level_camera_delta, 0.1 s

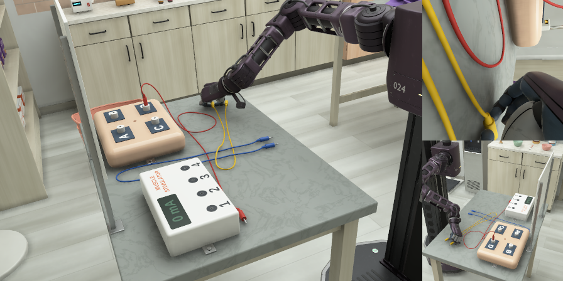R -49 579 1274, -5 75 66, -100 -5 -3, 6, tips 14 23 90, 15 46 92, 5 37 62, -8 34 55, -18 33 50. Base. Camera 582, -4 49 87, 100 9 0

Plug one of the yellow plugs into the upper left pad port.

R502503500500500499494t501512495i502490493m500500497r500500497l501500498 B500500500
